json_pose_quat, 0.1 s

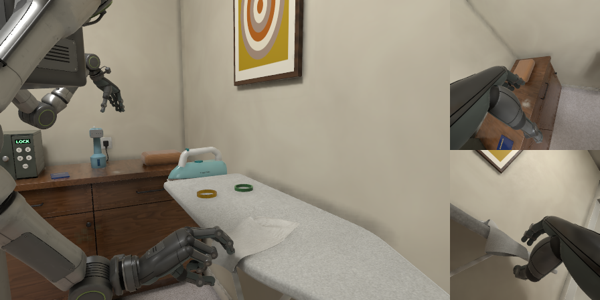R 69 -564 871, 53 -68 -51, 31 -41 86, 61, tips 18 16 148, 28 95 149, 7 95 149, -12 48 79, -25 46 71. L 729 266 1195, 0 0 -100, -100 0 0, 114, tips 18 13 147, 25 -124 148, 5 -124 149, -15 -125 145, -33 -123 122. Camera -483 -795 1205, 92 35 -15, 35 -93 -1
{"right": {"position": [0.069, -0.564, 0.871], "rotation": [0.467, 0.823, 0.280, 0.163], "gripper": 0.061, "thumb": [0.018, 0.016, 0.148], "index": [0.028, 0.095, 0.149], "middle": [0.007, 0.095, 0.149], "ring": [-0.012, 0.048, 0.079], "little": [-0.025, 0.046, 0.071]}, "left": {"position": [0.729, 0.266, 1.195], "rotation": [0.000, 0.707, -0.707, -0.001], "gripper": 0.114, "thumb": [0.018, 0.013, 0.147], "index": [0.025, -0.124, 0.148], "middle": [0.005, -0.124, 0.149], "ring": [-0.015, -0.125, 0.145], "little": [-0.033, -0.123, 0.122]}}

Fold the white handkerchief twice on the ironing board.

{"right": {"position": [0.074, -0.569, 0.870], "thumb": [0.018, 0.017, 0.148]}}
